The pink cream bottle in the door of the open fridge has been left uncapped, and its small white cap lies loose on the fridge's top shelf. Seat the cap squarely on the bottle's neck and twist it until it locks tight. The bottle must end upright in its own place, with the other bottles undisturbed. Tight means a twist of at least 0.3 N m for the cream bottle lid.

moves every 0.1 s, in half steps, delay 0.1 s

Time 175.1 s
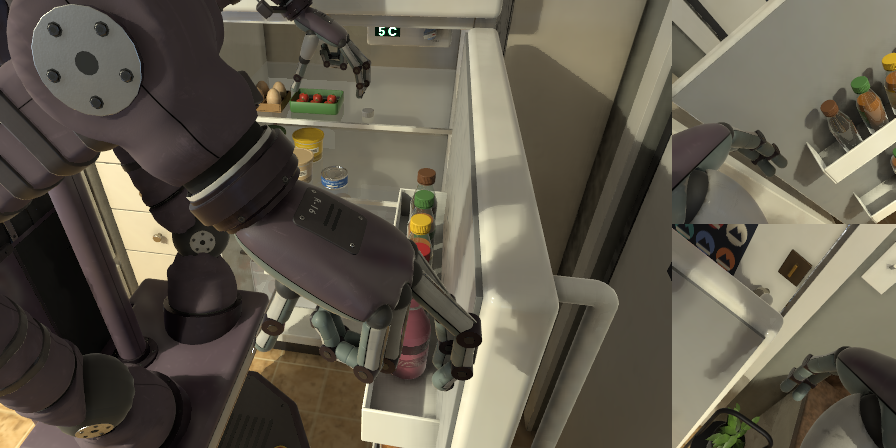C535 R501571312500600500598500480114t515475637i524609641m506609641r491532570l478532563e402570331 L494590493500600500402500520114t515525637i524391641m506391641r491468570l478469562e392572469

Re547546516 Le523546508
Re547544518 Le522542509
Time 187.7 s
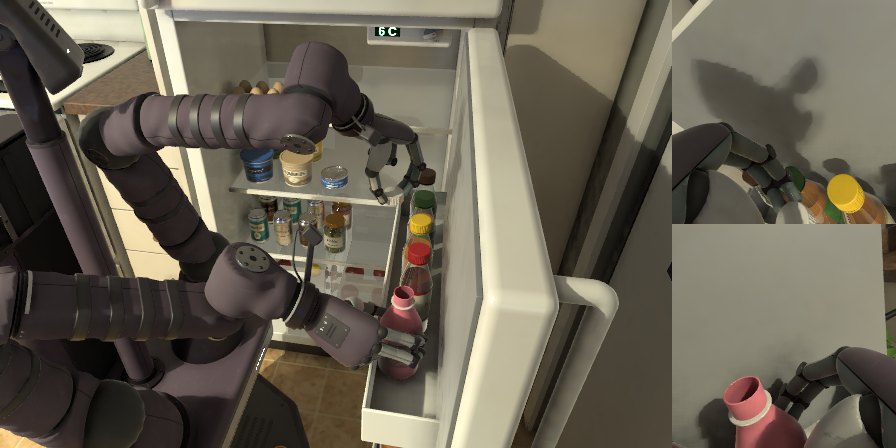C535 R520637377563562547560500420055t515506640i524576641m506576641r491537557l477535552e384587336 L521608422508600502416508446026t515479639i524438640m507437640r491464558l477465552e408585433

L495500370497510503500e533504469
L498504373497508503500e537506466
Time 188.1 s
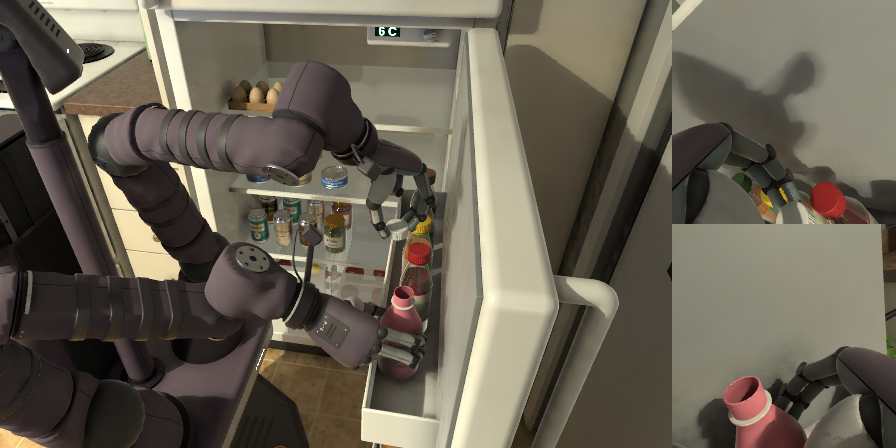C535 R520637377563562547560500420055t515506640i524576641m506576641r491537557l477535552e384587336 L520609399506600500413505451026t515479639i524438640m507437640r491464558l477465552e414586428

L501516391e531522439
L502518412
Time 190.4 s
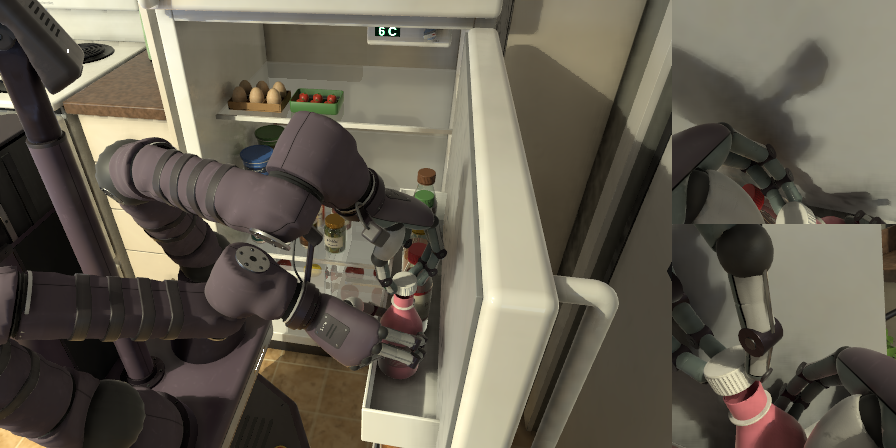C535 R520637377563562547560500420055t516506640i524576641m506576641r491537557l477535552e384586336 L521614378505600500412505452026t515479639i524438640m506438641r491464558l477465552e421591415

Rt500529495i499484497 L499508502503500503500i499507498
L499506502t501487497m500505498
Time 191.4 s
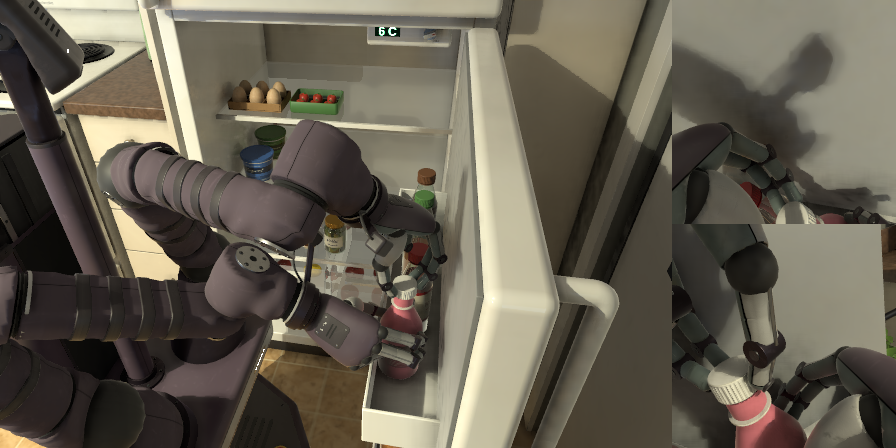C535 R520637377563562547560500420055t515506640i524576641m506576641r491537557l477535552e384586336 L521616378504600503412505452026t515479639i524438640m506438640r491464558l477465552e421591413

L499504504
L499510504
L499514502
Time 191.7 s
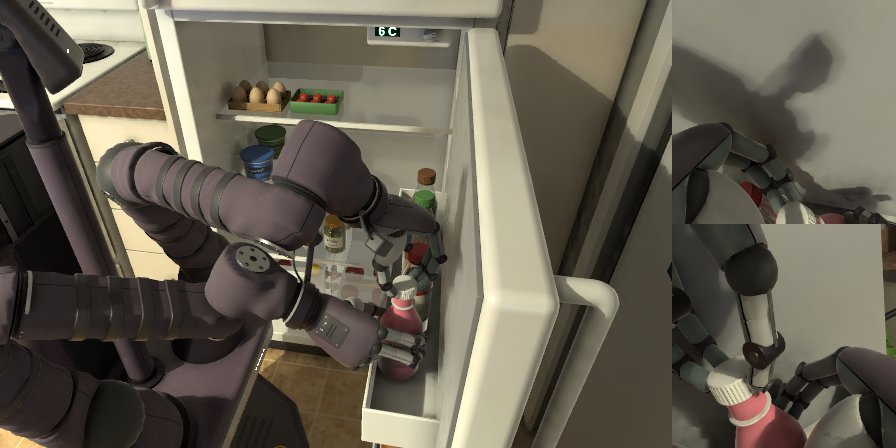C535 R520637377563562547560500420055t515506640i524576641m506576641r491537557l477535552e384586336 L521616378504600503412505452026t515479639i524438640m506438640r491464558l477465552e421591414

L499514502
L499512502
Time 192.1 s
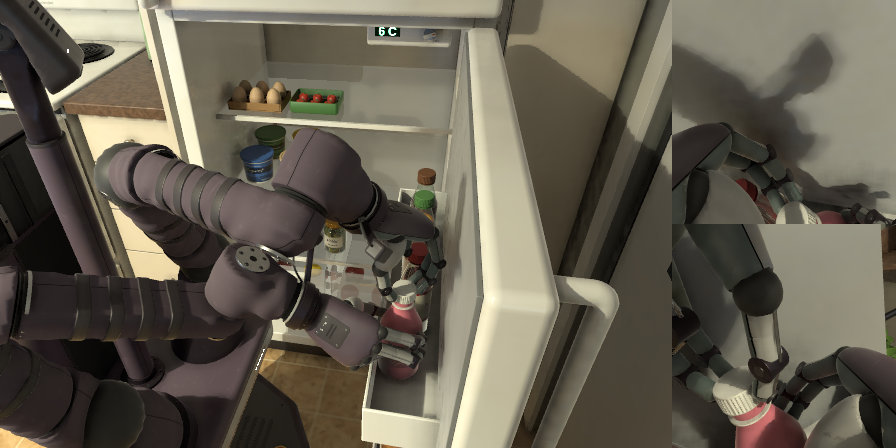C535 R520637377563562547560500420055t515506640i524576641m506576641r491537557l477535552e384586336 L521618378504600503412505452026t515479639i524438640m506438640r491464558l477465552e420591413

L499502502
hold
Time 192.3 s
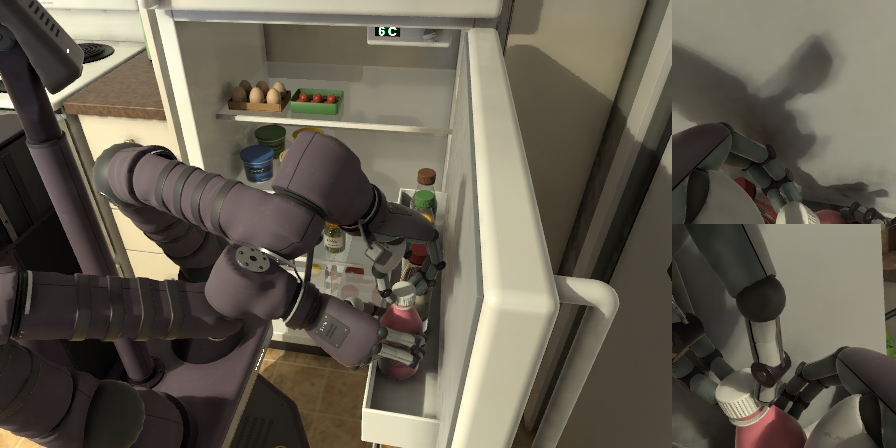C535 R520637377563562547560500420055t515506640i524576641m506576641r491537557l477535552e384586336 L521619378504600503412505452026t515479639i523438640m507438640r491464558l477465552e420591413

Lt501485497
hold
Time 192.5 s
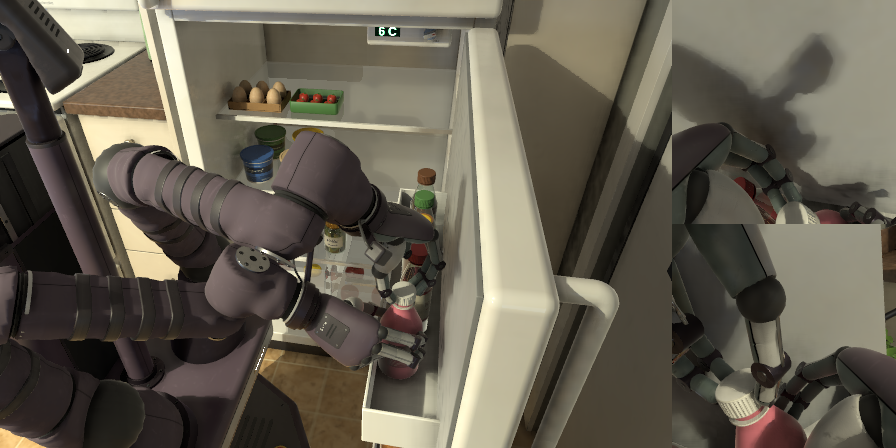C535 R520637377563562547560500420055t515506640i524576641m506576641r491537557l477535552e384586336 L521619378504600503412505452026t515479639i523438640m507438640r491464558l477465552e420591413

L499500502500504500500
L499500502500522500500e495482534
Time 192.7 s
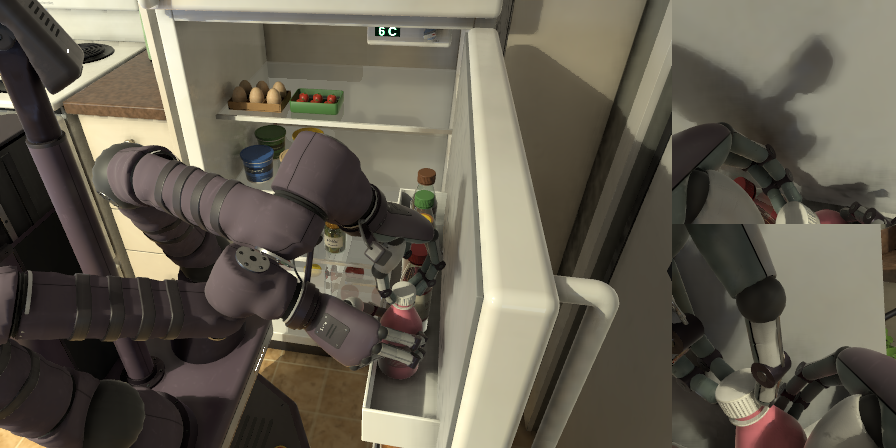C535 R520637377563562547560500420055t515506640i524576641m506576641r491537557l477535552e384586336 L521619378504600503412505452026t515479639i523438640m507438640r491464558l477465552e420591413

L499500502500546500500
L499500504500578500500e491452615
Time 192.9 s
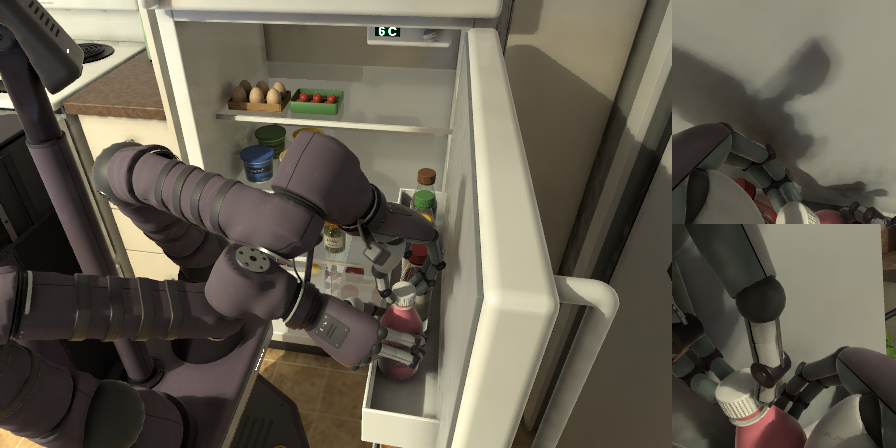C535 R520637377563562547560500420055t515506640i524576641m506576641r491537557l477535552e384586336 L521619378504600503411505455026t515479639i523438640m507438640r491464558l477465552e419591415

L499502504500604500500
L499502504497622501500
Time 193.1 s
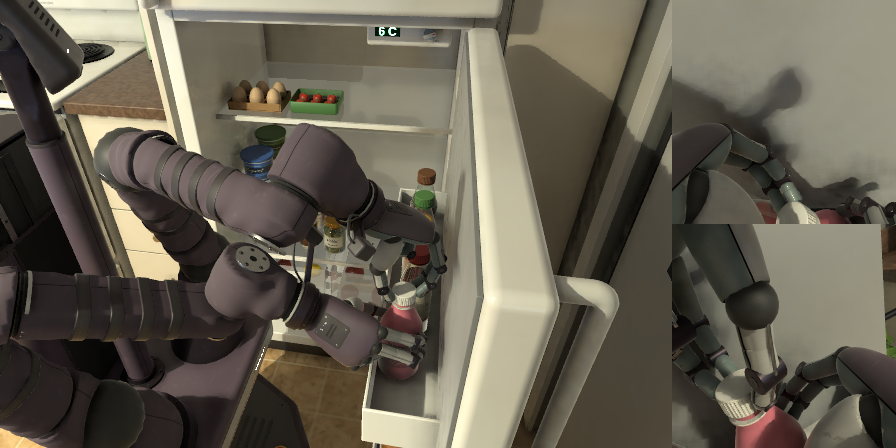C535 R520637377563562547560500420055t515506640i524576641m506576641r491537557l477535552e384586336 L521619378504600502404505473026t515479639i523438640m507438640r491464558l477465552e418587422

L499502504497628501500
L499502504498626499500
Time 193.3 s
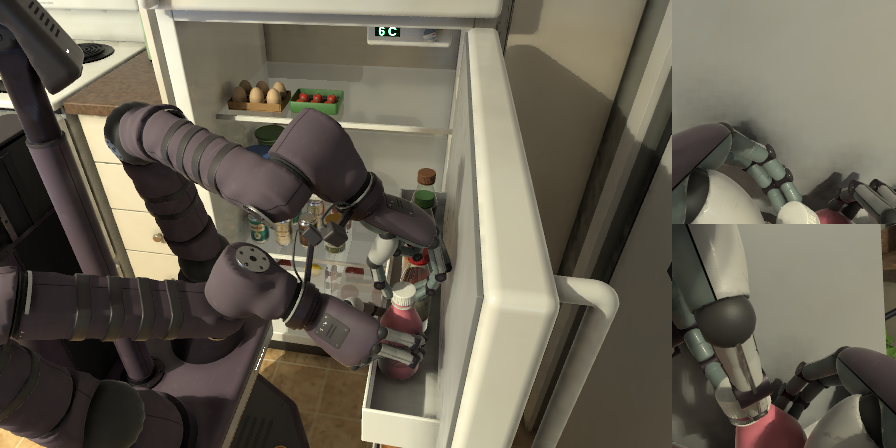C535 R520637377563562547560500420055t515506640i524576641m506576641r491537557l477535552e384587336 L521619378504600501400504508026t515479639i523438640m507438640r491464558l477465552e420582437

L499500504498622499500
L499500504498616499500
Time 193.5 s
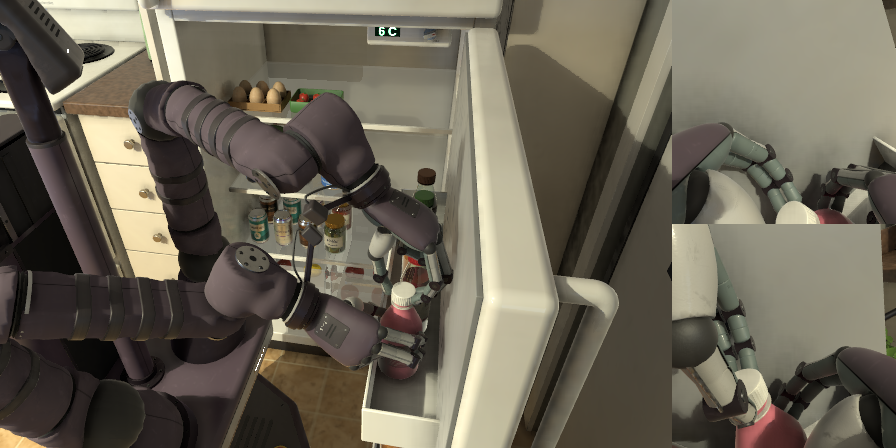C535 R520637377563562547560500420055t515506640i524576641m506576641r491537557l477535552e384587336 L521619378504600499410504544026t515479639i523438640m507438640r491464558l477465552e426580450

L501500504497614501500
L501500504497604501500
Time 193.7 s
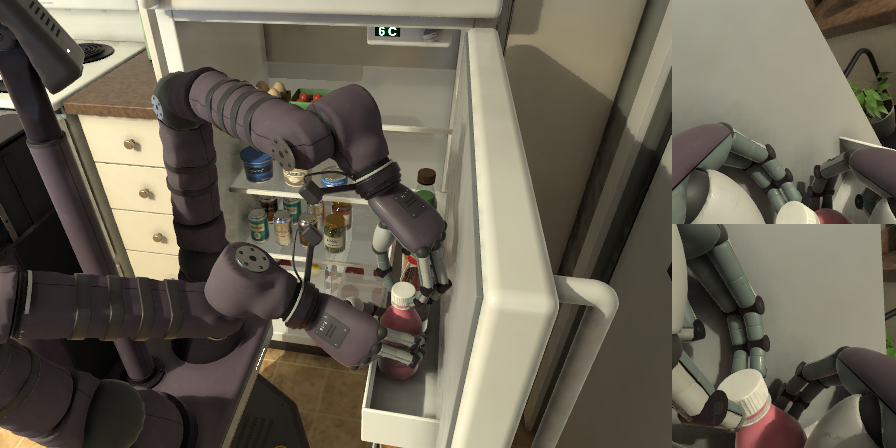C535 R520637377563562547560500420055t515506640i524576641m506576641r491537557l477535552e384587336 L521619378503600498431503572026t515479639i523438640m507438640r491464558l477465552e433580457

L501500503497590501500
L499500502497564501500
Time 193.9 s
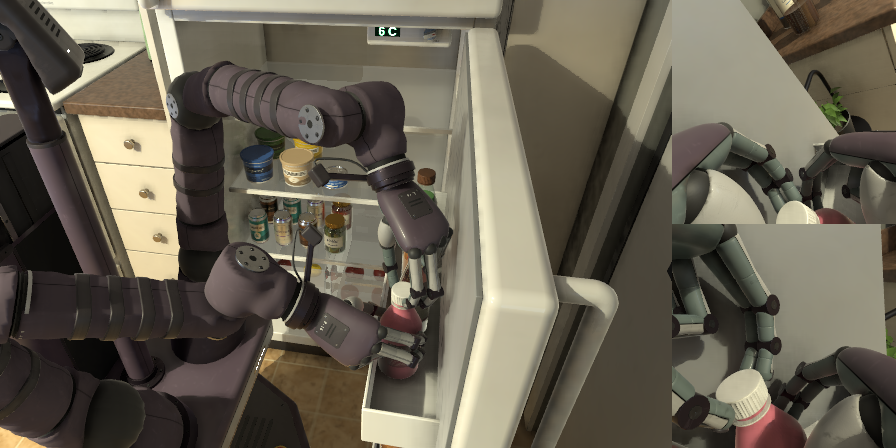C535 R520637377563562547560500420055t515506640i524575641m506576641r491537557l477535552e384587336 L521619378502600497457504590026t515479639i523438640m507438640r491464558l477465552e439581457

L499500502497536501500
hold
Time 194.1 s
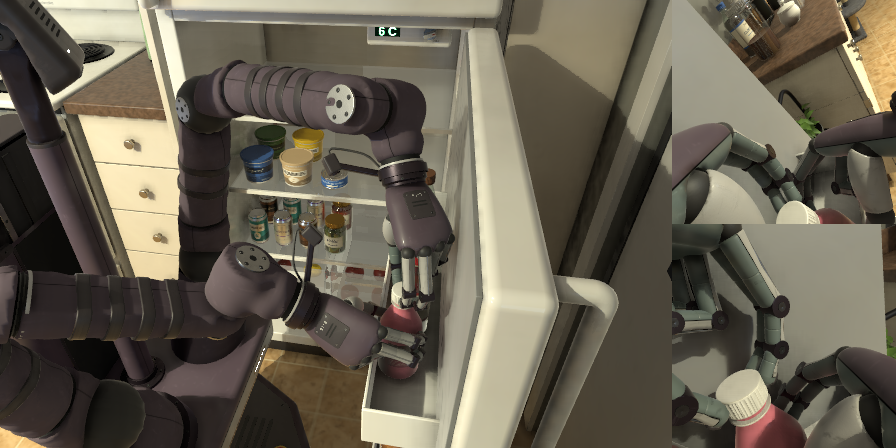C535 R520637377563562547560500420055t515506640i524575641m506576641r491537557l477535552e384587336 L521619378502600496479504598026t515479639i523438640m507438641r491464558l477465552e443581455

Lt500488498i499507498m500505498e511502506
Lt500496499i500503499m500502499
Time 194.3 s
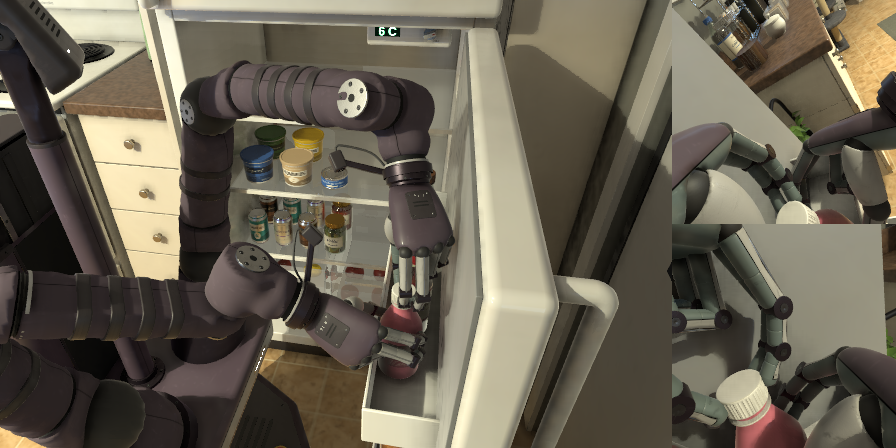C535 R520637377563562547560500420055t515506640i524575641m506576641r491537557l477535552e384587336 L521619378501600496485505599026t515479639i523438640m507437641r491464558l477465552e444582454

Lt500501500i500499500m500499500
Lt500503500i500497500m500497500
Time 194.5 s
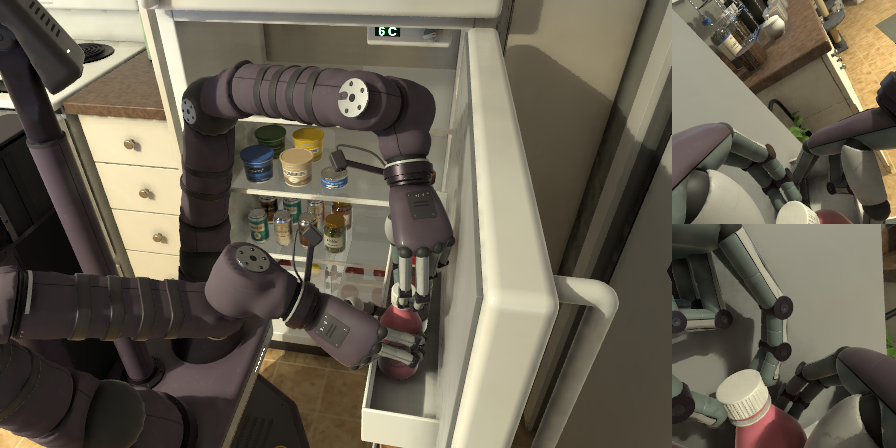C535 R520637377563562547560500420055t515506640i524575641m506576641r491537557l477535552e384587336 L521619378501600496485505599027t515479639i524438640m507437641r491464558l477465552e444582455

Rt502529495m500484495 Lt500505500i500495500m500495500
Lt500507500i500492500m500492500r500502505l501502504
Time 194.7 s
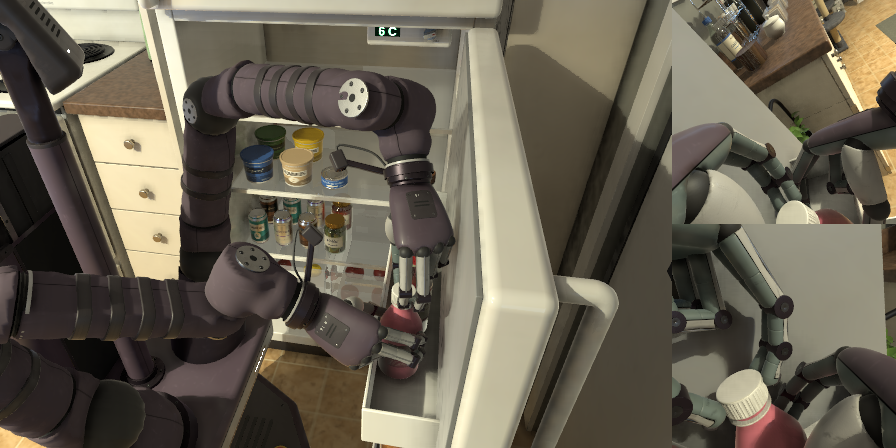C535 R520637377563562547560500420055t515506640i524575641m506576641r491537557l477535552e384587336 L521619378501600496485505599030t515481639i524436640m507436641r491464558l477465552e445582455

Lt500505500i500495500m500494500r500504508l501503506
Lm500498500r500504508l501503507
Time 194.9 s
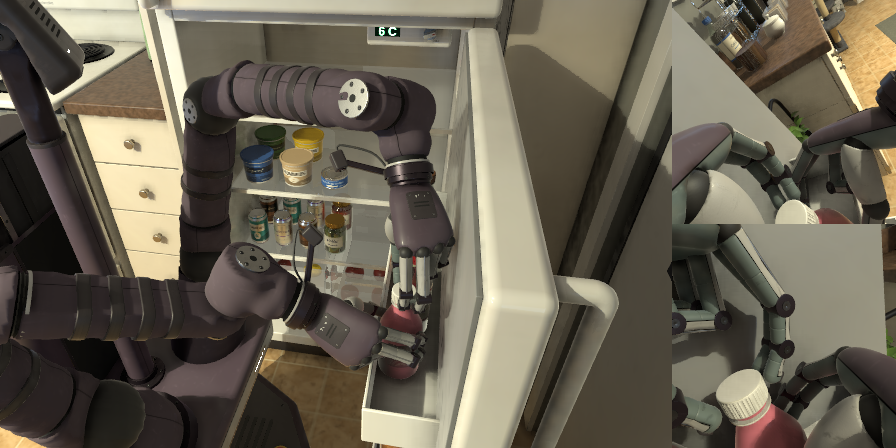C535 R520637377563562547560500420055t516506640i525576641m507576641r491537557l477535552e384587336 L521619379501600496485505599038t515485639i524432640m507431641r491464559l477465553e445582455

L497498501500498500500r500501506l500501506
L497498501500482500500i500500501r500500504l500500504e479496499
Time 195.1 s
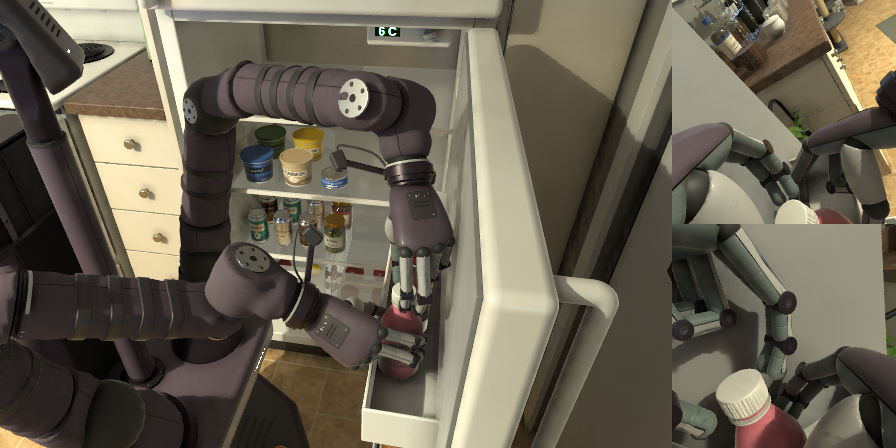C535 R520637377563562547560500420055t516506640i525576641m507576641r491537557l477535552e384587336 L521619379501600496485505599043t515487639i524429640m507428641r491468565l478468558e445582455

L497498501498460499500r500500503l500500503
L497498501498432499500
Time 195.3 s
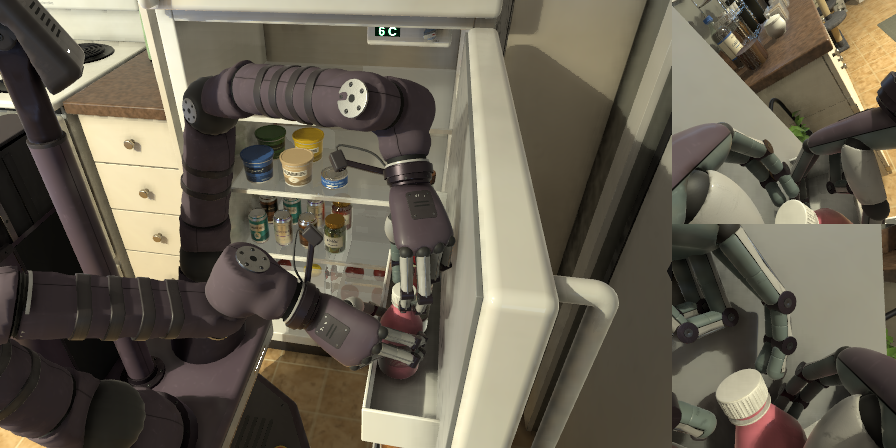C535 R520637377563562547560500420055t516506640i525576641m507576641r491537557l477535552e384587336 L521619379501600496482505598043t515487639i524429640m507429641r491468568l478468561e444582455

L497498503498412499500e444492536
L497500501499398497500
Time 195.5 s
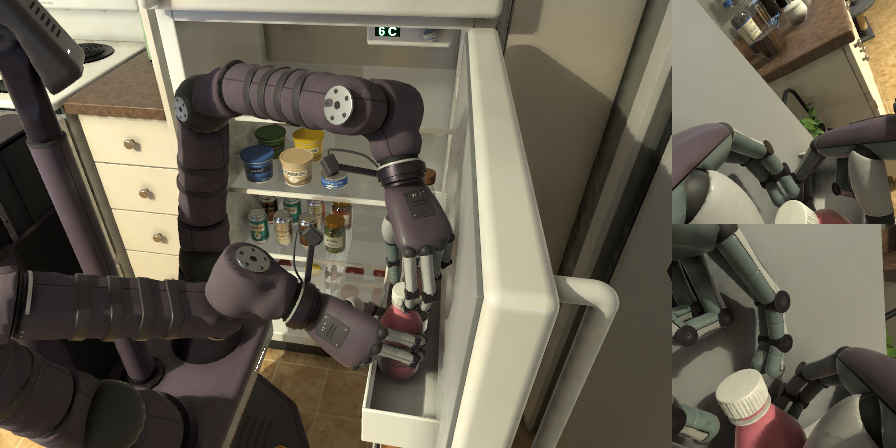C535 R520637377563562547560500420055t516506640i525576641m507576641r491537557l477535552e384587336 L521619379501600495466505594043t515487639i524429641m507429641r491468570l478468562e440581457

L496500499499392497500
L497500495499386496500
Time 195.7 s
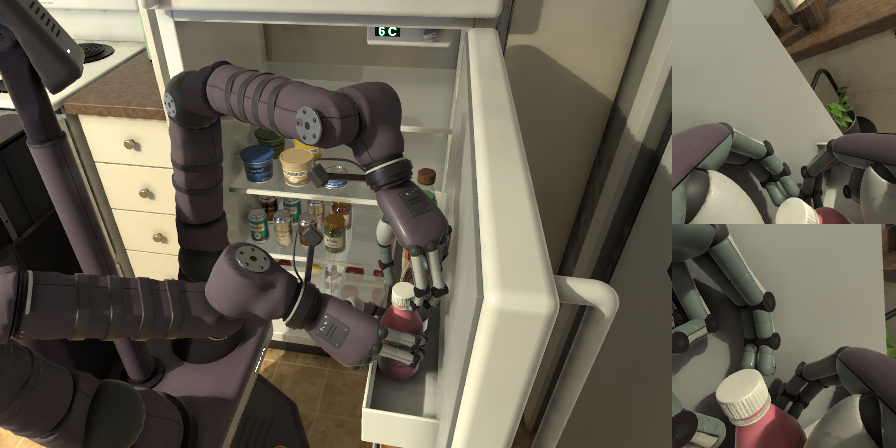C535 R520637377563562547560500420055t516506640i525576641m507576641r491537557l477535552e384587336 L521619379502600496440505580043t515487639i524429641m507429641r491468570l478468562e435580459

L497498495501382496500
L497496497501378496500e411524342
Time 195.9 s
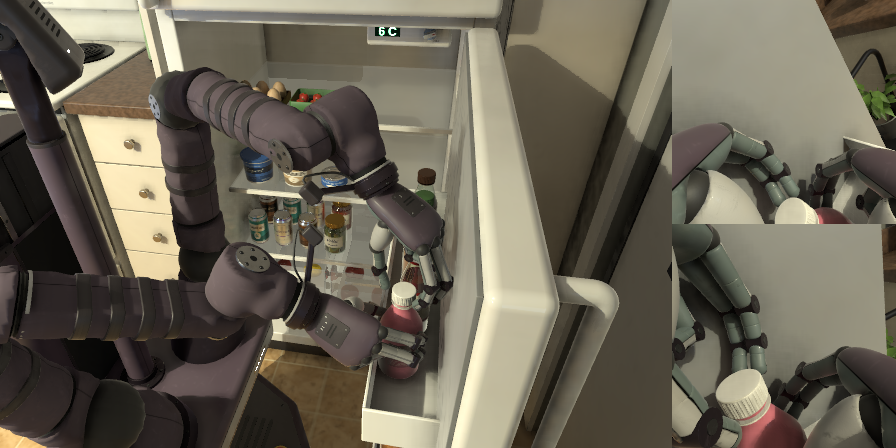C535 R520637377563562547560500420055t516506640i525576641m507576641r491537557l477535552e384587336 L521620379504600496417505556043t515487639i524429641m507429641r491468570l478468562e428580455

L497496497501376496500
L499498497501384496500e476544351
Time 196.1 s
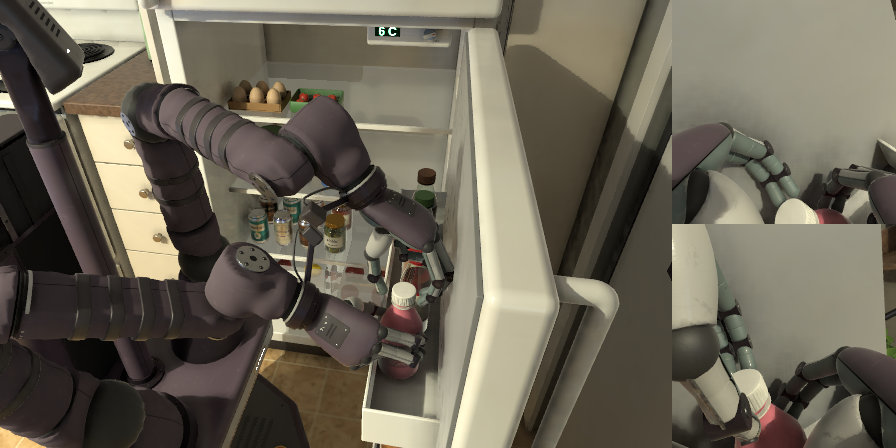C535 R520637377563562547560500420055t516506640i525576641m507576641r491537557l477535552e384587336 L521619378505600498403506524043t515487639i524429641m507429641r491468570l478468562e420581443

L503500499503404499500e507538382
L506502502502432501500t500490500i500506500m500505500e526524429
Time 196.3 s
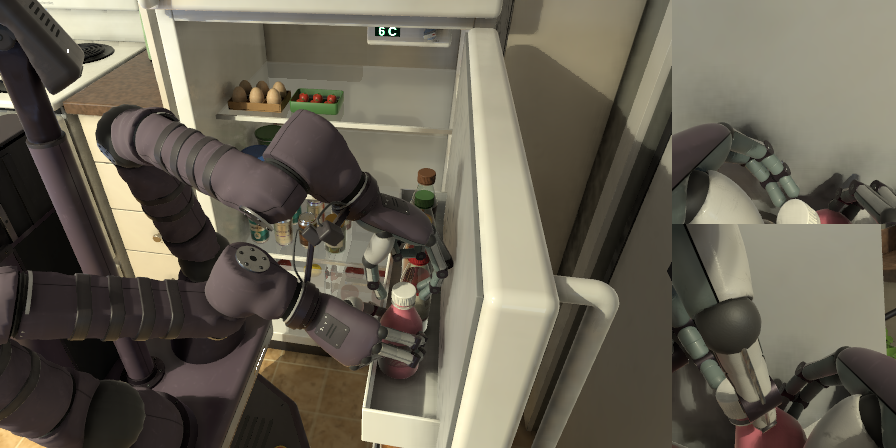C535 R520637377563562547560500420055t516506640i525576641m507576641r491537557l477535552e384587336 L520619378507600500401507488043t515487639i524429641m507429641r491468570l478468562e416585429

L504500501502462501500
Lt500496500i500506500m500505500
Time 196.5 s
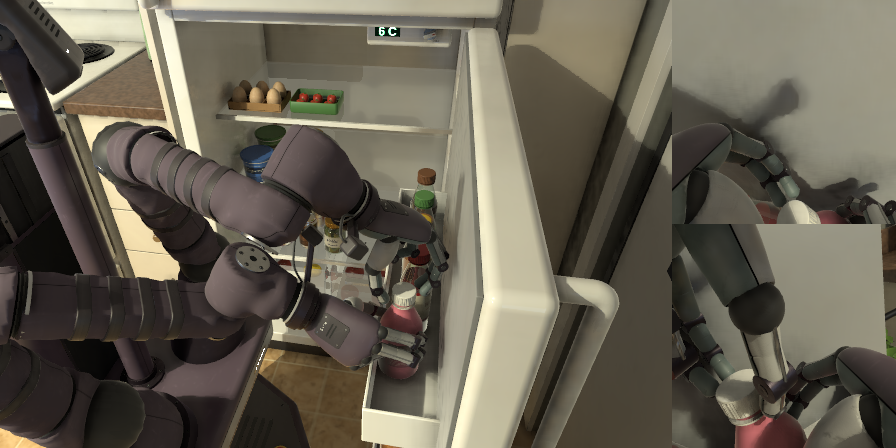C535 R520637377563562547560500420055t516506640i525576641m507576641r491537557l477535552e384586336 L521619378507600502407507465039t515485639i524431641m507430641r491468570l478468562e418587421

L499498502t500502500i500505500m500505500
Lt500497499i500503499m500502499
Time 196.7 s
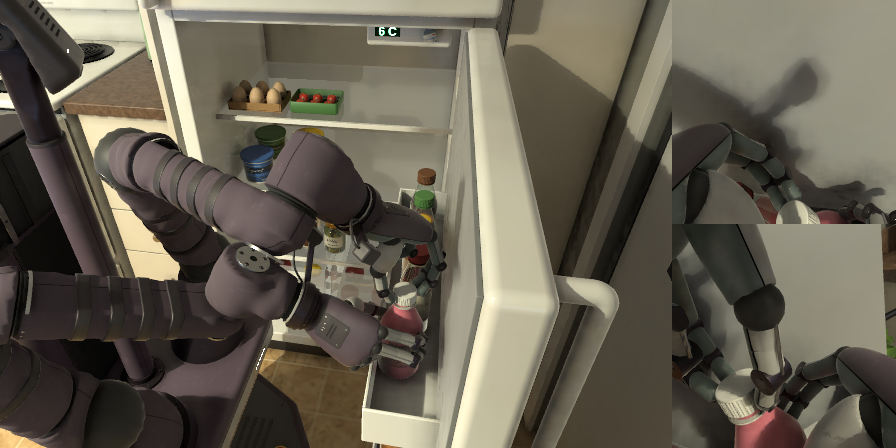C535 R520637377563562547560500420055t516506640i525576641m507576641r491537557l477535552e384586336 L521619378506600503409507458030t515480640i524435641m507434641r491468570l478468562e419588419

Lt501485497i499507497m499505497r500499497l500500498
L499500502t501482497i499507497m499506497r500500496l500500497
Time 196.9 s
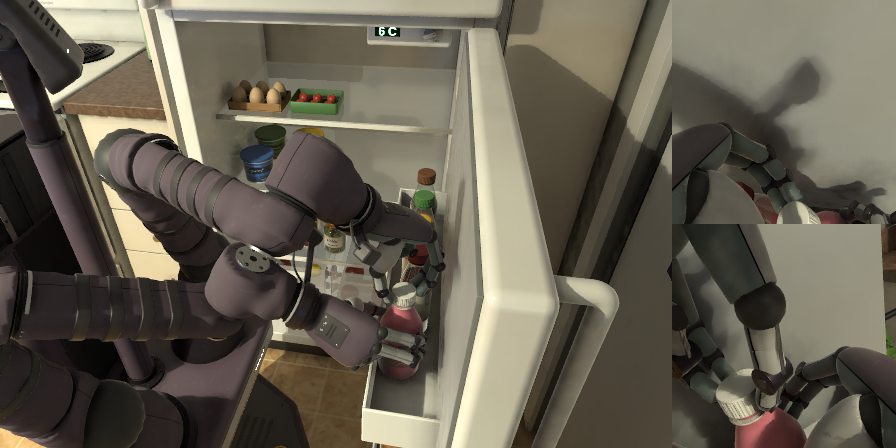C535 R520637377563562547560500420055t516506640i525576641m507576641r491537557l477535552e384586336 L521619378506600503409507458029t515482639i524437641m507437640r491468570l478468562e419588419

Lt501484497r500500496
Lt501483496i498509497m500507498r500499496l500499497
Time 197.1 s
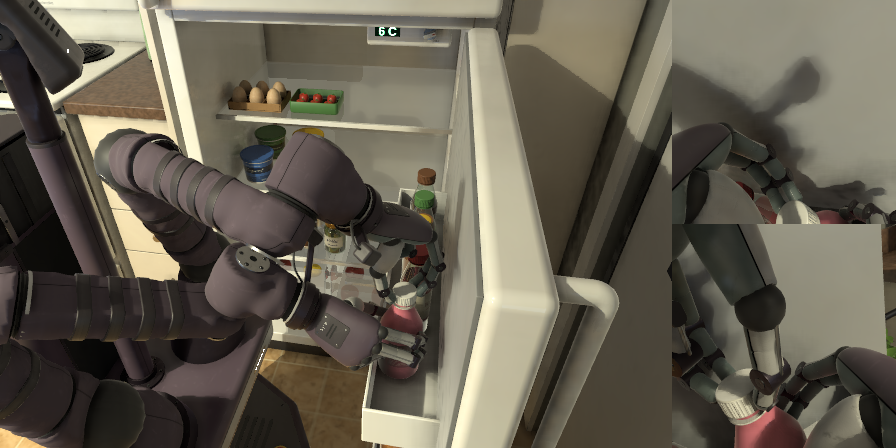C535 R520637377563562547560500420055t516506640i525576641m507576641r491537557l477535552e384586336 L521619378506600503409507458026t515479639i524437640m506437639r491467567l478468561e419588419

Lt501484496m500506498r500499496l500499497
Lt501486497i498508497r500499497l500499497
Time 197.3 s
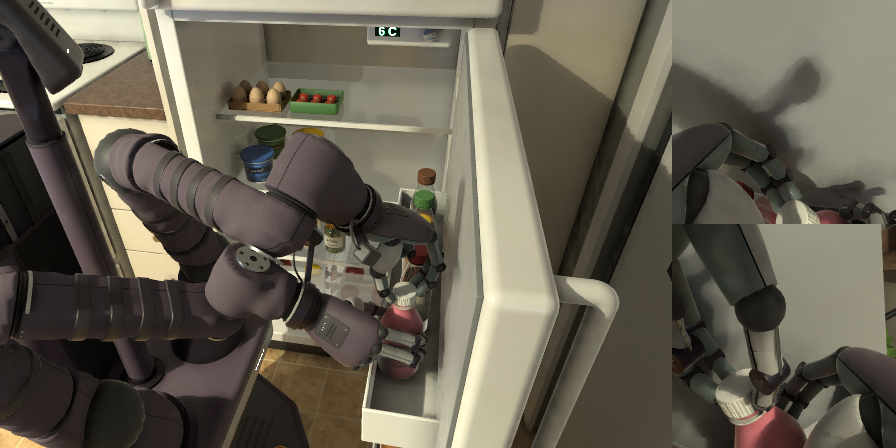C535 R520637377563562547560500420055t516506640i525576641m507576641r491537557l477535552e384586336 L521619378506600503409507458026t515478639i524437640m506437639r491467565l478468559e419588419

Lm500505498r500499497l500499497
Lt501487497r500499497l500499497
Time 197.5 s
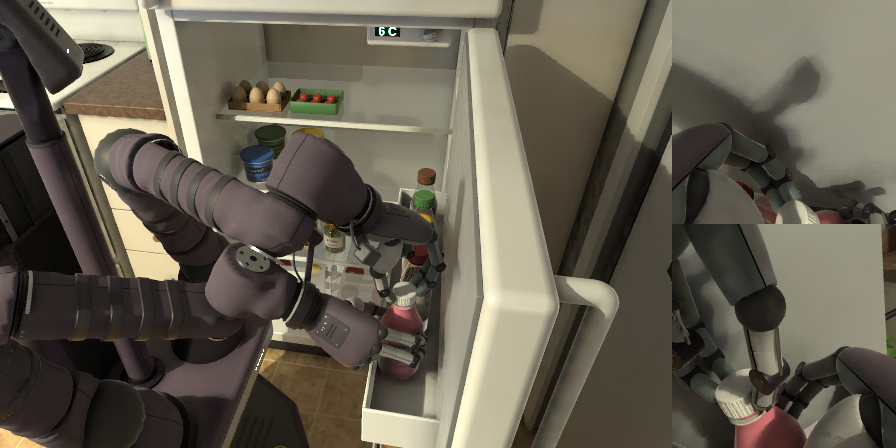C535 R520637377563562547560500420055t516506640i525576641m507576641r491537557l477535552e384586336 L521619378506600503409507458026t515478639i523437640m506437640r491467562l478467557e419588419

Li499507498r500499497l500499497
L499498502500510500500t501488497r500499498
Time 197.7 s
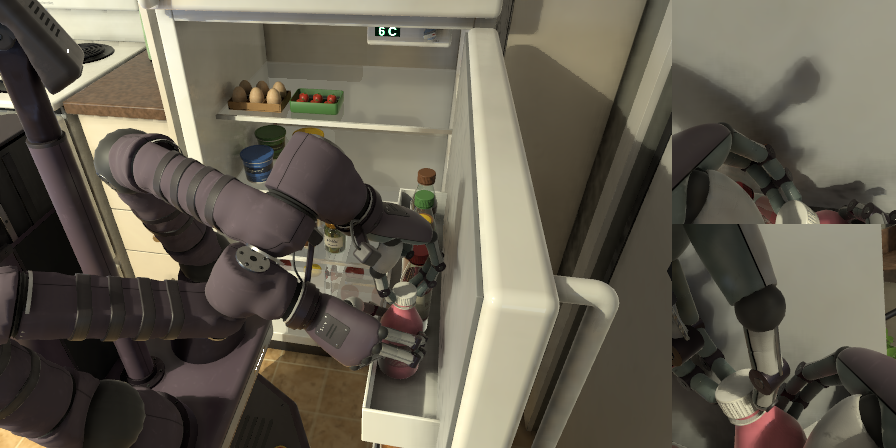C535 R520637377563562547560500420055t516506640i525576641m507576641r491537557l477535552e384586336 L521619378506600503409507458026t515479639i523437640m506437640r491466560l478466555e419588419

L499498502500528500500m500504498r500498498l499499498
L499498504500556500500e494470580
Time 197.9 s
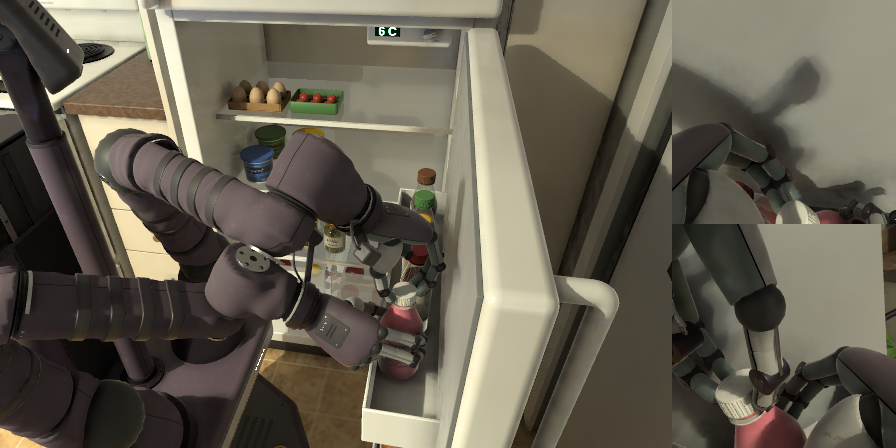C535 R520637377563562547560500420055t516506640i525576641m507576641r491537557l477535552e384586336 L521619378506600503409507459026t515479639i523437640m506438640r491465559l478466553e419588420

L499498504500586500500
L499500504500610500500t500485497i499508497m500505498l500499500
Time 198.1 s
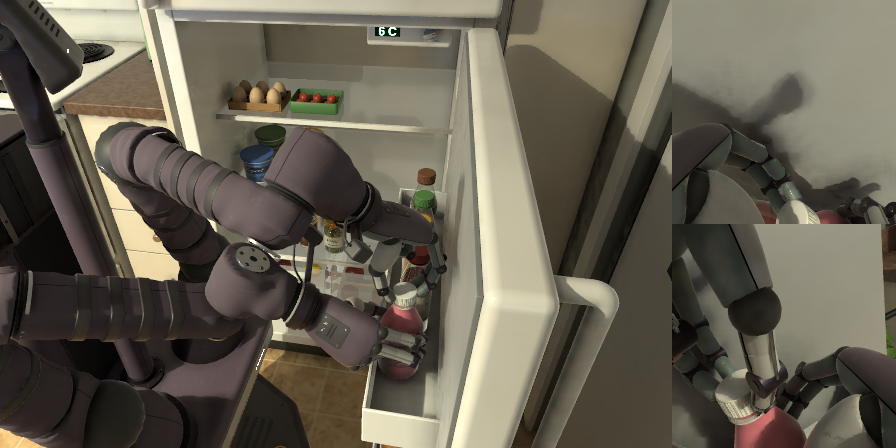C535 R520637377563562547560500420055t516506640i525576641m507576641r491537557l477535552e384586336 L521619378506600503404507472026t516479639i523437640m506438639r491464558l477465552e418586424

L501500504498622499500t500483496i499509497m500506498e558466675
L501500504498622499500t500481495i499510496m500507497
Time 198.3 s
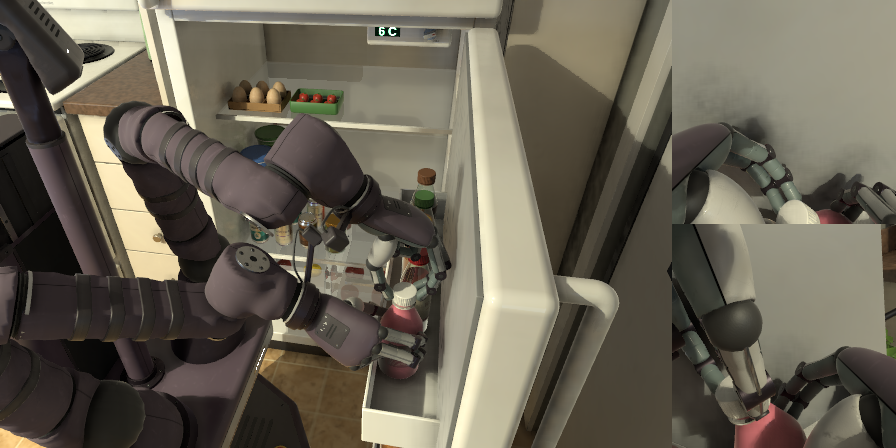C535 R520637377563562547560500420055t516506640i525576641m507576641r491537557l477535552e384587336 L521619378506600501400506502026t516479639i523437640m506438639r491464557l477465552e420582437

L501500504498616499500t500480495i499511497m500508497
L499498502498612499500i498510497
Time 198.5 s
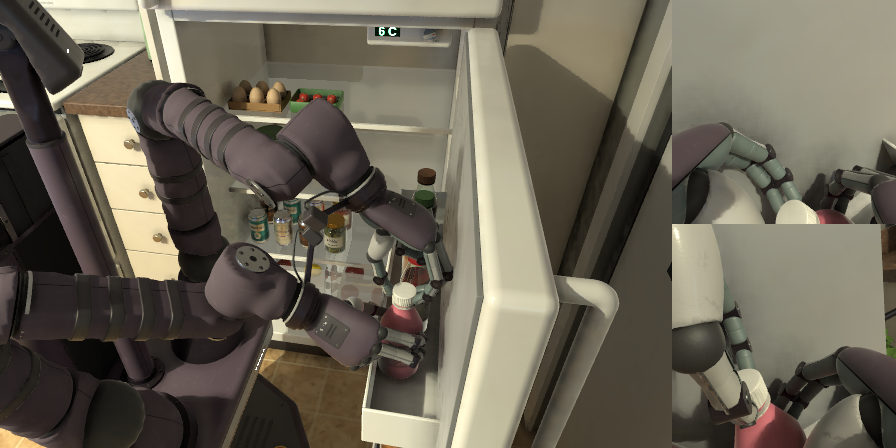C535 R520637377563562547560500420055t516506640i525576641m507576641r491537557l477535552e384587336 L521620378506600499408506538026t515478639i524438640m506438639r491464557l477464552e426580451

L499498502497608501500
L501498503497606501500
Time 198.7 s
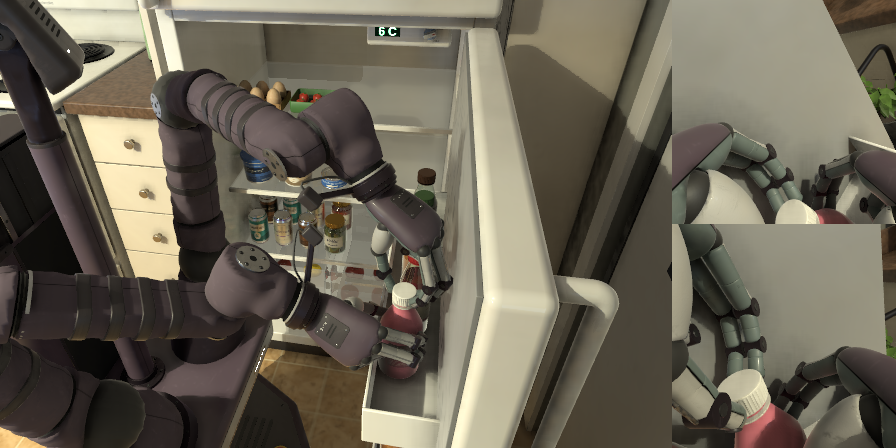C535 R520637377563562547560500420055t516506640i525576641m507576641r491537557l477535552e384587336 L521620378505600497425506566025t515478639i524438640m506438639r491464557l477464552e432580459

L502498501496594501500t501482496m500507497
L500498500496580501500
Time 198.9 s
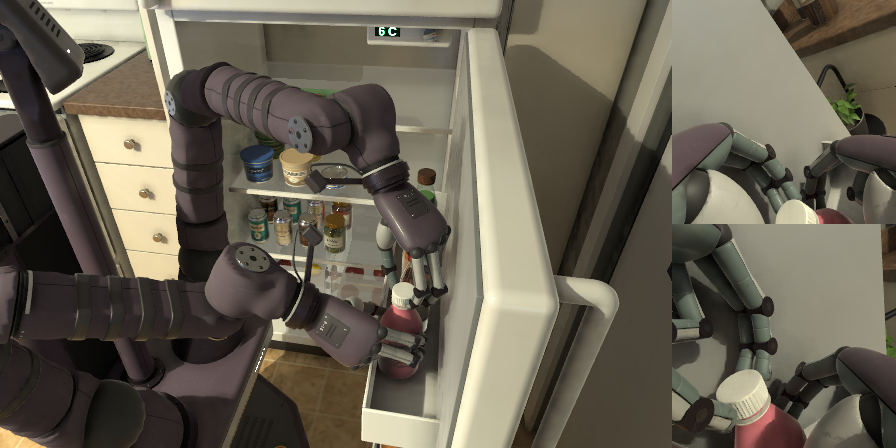C535 R520637377563562547560500420055t516506640i525576641m507576641r491537557l477535552e384587336 L521620379504600496449505586025t515478639i523437640m506438639r491464557l477464552e437581460

L498498499497556501500
L498498499
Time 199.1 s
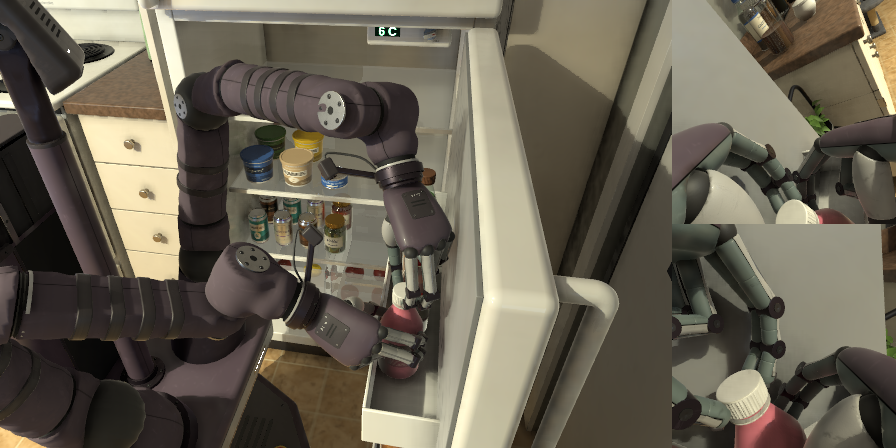C535 R520637377563562547560500420055t516506640i525576641m507576641r491537557l477535552e384587336 L521620379503600494472506596026t515478639i523437640m506438639r491464557l477464552e441581457

hold
Lt500488497i499507498m500505498e508500507
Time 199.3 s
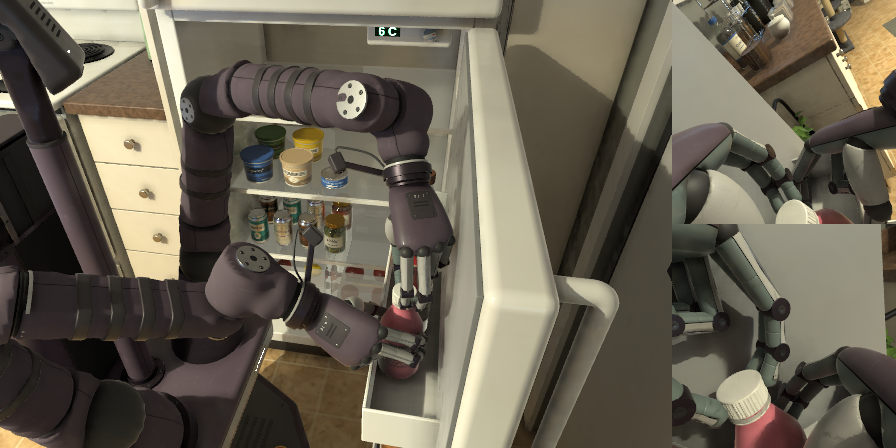C535 R520637377563562547560500420055t516506640i525576641m507576641r491537557l477535552e384587336 L521620378502600494484506599026t515478639i523437640m506438639r491464557l477464552e444582455

Lt500496499i500502499m500501499
Lt500501500i500499500m500499500
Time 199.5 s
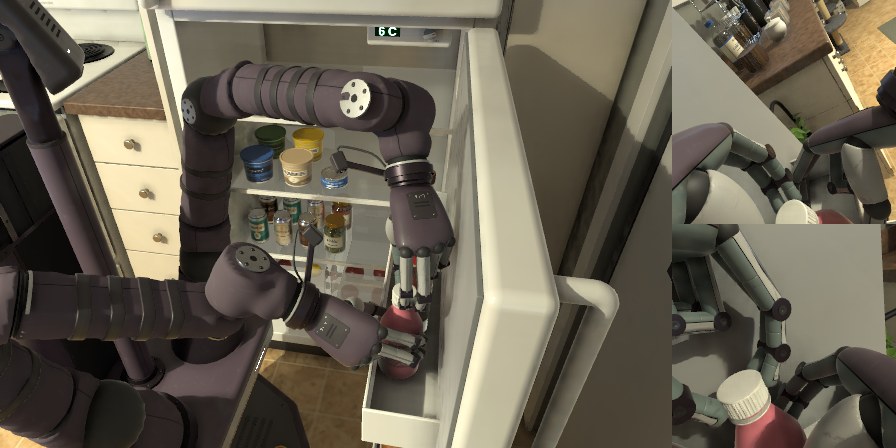C535 R520637377563562547560500420055t516506640i525576641m507576641r491537557l477535552e384587336 L521620378501600494485506599026t515478639i523437640m506438639r491464557l477464552e444582455

Lt500503500i500497500m500497500
Lt500505500i500495500m500495500r500500501
